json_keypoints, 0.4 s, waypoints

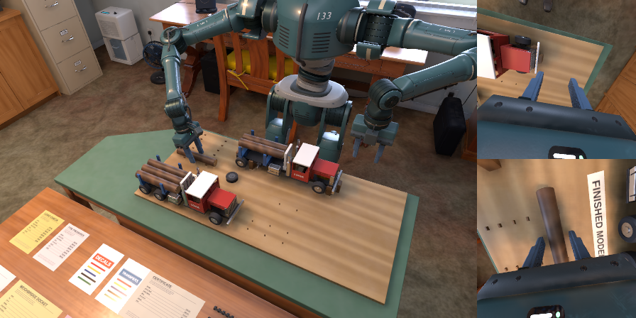R 459 -269 34, -1 22 -97, 100 2 0, 48. L 365 306 187, 0 0 -100, -1 100 0, 50. Base. Camera 1116 342 845, -61 -39 -69, -49 87 -6
{"right": {"points": [459.9, -295.7, 150.8, 425.2, -269.5, 34.0, 492.7, -268.2, 33.7]}, "left": {"points": [364.8, 305.6, 307.1, 364.3, 340.7, 187.1, 365.1, 270.8, 187.0]}, "base": [0.0, 0.0, 0.000]}

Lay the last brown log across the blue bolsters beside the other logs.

{"right": {"points": [459.4, -296.1, 151.4, 439.7, -269.6, 34.5, 477.2, -268.9, 34.3]}, "left": {"points": [365.1, 305.8, 306.8, 364.6, 340.9, 186.8, 365.3, 271.0, 186.8]}, "base": [0.1, 0.0, 0.000]}
